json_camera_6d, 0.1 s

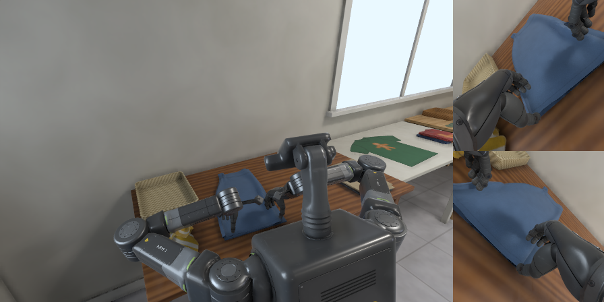R 203 253 974, 2 89 45, -55 -36 75, 55, tips 15 12 125, 21 82 125, 4 82 125, -13 83 122, -28 85 109. L 20 287 919, 4 89 45, 14 44 -89, 56, tips 15 -12 124, 21 -82 125, 4 -82 125, -13 -82 122, -28 -85 109. Base. Camera 701, -5 -91 -41
{"right": {"position": [0.203, 0.253, 0.974], "rotation": [-0.837, 0.262, -0.481, -0.547, -0.362, 0.755], "gripper": 0.055, "thumb": [0.015, 0.012, 0.125], "index": [0.021, 0.082, 0.125], "middle": [0.004, 0.082, 0.125], "ring": [-0.013, 0.083, 0.122], "little": [-0.028, 0.085, 0.109]}, "left": {"position": [0.020, 0.287, 0.919], "rotation": [0.990, -0.099, 0.104, 0.137, 0.438, -0.888], "gripper": 0.056, "thumb": [0.015, -0.012, 0.124], "index": [0.021, -0.082, 0.125], "middle": [0.004, -0.082, 0.125], "ring": [-0.013, -0.082, 0.122], "little": [-0.028, -0.085, 0.109]}, "base": [0.000, 0.000, 0.000]}

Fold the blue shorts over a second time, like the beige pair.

{"right": {"position": [0.201, 0.265, 0.980], "rotation": [-0.837, 0.261, -0.482, -0.548, -0.385, 0.743], "gripper": 0.055, "thumb": [0.015, 0.012, 0.124], "index": [0.021, 0.083, 0.125], "middle": [0.004, 0.082, 0.125], "ring": [-0.012, 0.083, 0.122], "little": [-0.028, 0.085, 0.109]}, "left": {"position": [0.019, 0.299, 0.925], "rotation": [0.990, -0.095, 0.105, 0.138, 0.461, -0.877], "gripper": 0.056, "thumb": [0.015, -0.011, 0.124], "index": [0.021, -0.083, 0.125], "middle": [0.004, -0.082, 0.125], "ring": [-0.013, -0.083, 0.122], "little": [-0.028, -0.085, 0.109]}, "base": [0.000, 0.000, 0.000]}
